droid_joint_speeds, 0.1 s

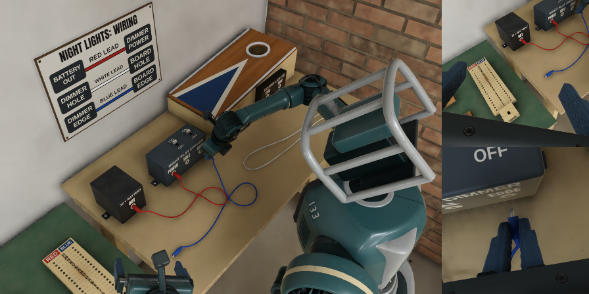R joints 76 55 -83 109 -122 81 73, 511 -265 53, 38 -12 -92, -29 -96 1, 11. L joints 26 56 27 125 -80 92 -30, 392 297 324, 60 -62 -50, -80 -48 -36, 110. Torso joints 350. Base. Camera 98 636 1088, 27 -65 -71, -93 -38 0

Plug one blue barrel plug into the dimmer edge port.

[0.03, -0.10, 0.03, -0.22, 0.03, 0.01, -0.03, 1.00, 0.00, 0.00, -0.01, -0.01, 0.00, 0.00, 0.00, 0.00, 0.000, 0.000, 0.000, 0.00]
